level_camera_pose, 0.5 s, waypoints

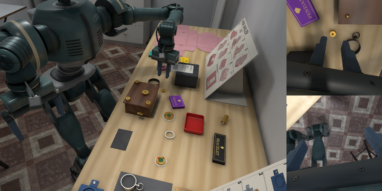R -272 427 397, 0 100 0, -64 0 -77, 110. L 102 531 803, 0 100 -1, -87 0 48, 29. Base. Camera 646, 1 63 77, 100 -2 0
R432607349500600500436500423110 L525633451500600499413500548029 B500500500

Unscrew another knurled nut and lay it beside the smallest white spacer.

L517632433500600500501500600029
